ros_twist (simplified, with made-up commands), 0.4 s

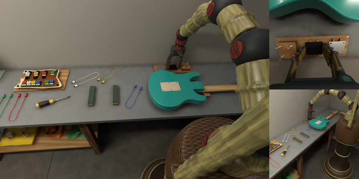R 762 -25 34, -1 0 -100, -1 100 0, 67. Base. Camera -89 362 832, 62 -7 -78, -7 -100 3

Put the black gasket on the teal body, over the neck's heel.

twist: {linear: {x: -0.002, y: -0.001, z: 0.110}, angular: {x: 0.00, y: 0.00, z: 0.00}}
gripper: {position: 0.062}
cmd_vel: {linear: {x: 0.000, y: 0.000}, angular: {z: 0.000}}
